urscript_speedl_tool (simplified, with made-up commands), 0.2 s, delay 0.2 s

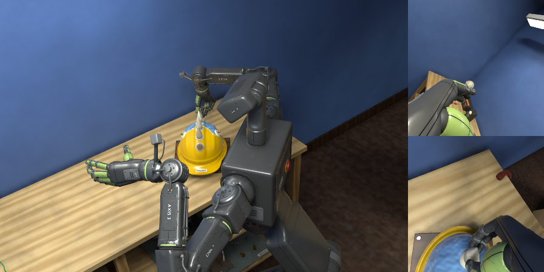R -119 1243 1778, -29 88 -37, 50 47 73, 16, tips 14 31 124, 23 62 125, 6 62 125, -10 40 59, -21 39 53. L -344 835 1015, -57 16 80, 82 3 57, 96, tips 15 12 123, 21 -106 124, 4 -106 125, -13 -107 122, -28 -104 102. Base. Camera 1422, -5 61 79, 100 8 0

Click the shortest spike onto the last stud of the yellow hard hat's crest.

right: speedl(in_tool([0.000, 0.000, 0.000, 0.00, 0.00, 0.00]), a=5)
right: rq_move(192)
right: set_thumb([-0.002, -0.037, 0.004])
right: set_index([0.002, 0.030, 0.002])
right: set_middle([0.000, 0.028, 0.004])
right: set_ring([0.001, 0.000, 0.006])
right: set_little([0.000, 0.000, 0.000])
left: speedl(in_tool([0.000, 0.001, -0.001, 0.00, 0.00, 0.00]), a=5)
left: rq_move(0)
left: set_thumb([0.000, 0.000, 0.000])
left: set_index([0.000, 0.000, 0.000])
left: set_middle([0.000, 0.000, 0.000])
left: set_ring([0.000, 0.000, 0.000])
left: set_little([0.000, 0.000, 0.000])
set_base([0.000, -0.001, 0.00])
